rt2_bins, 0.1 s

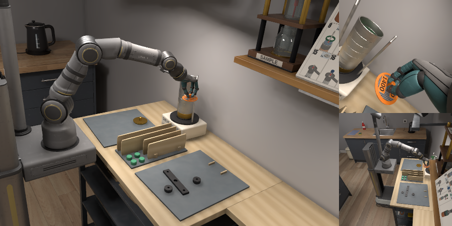R 603 -140 1114, 15 -3 -99, 98 -11 15, 4, tips 13 30 104, 21 45 105, 5 47 105. Base. Camera -255 -1155 1663, 54 72 -44, 82 -56 8

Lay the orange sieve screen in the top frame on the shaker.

0 134 143 137 126 128 131 255 128 128 128 128 128 128 128 128 128 128 128 128
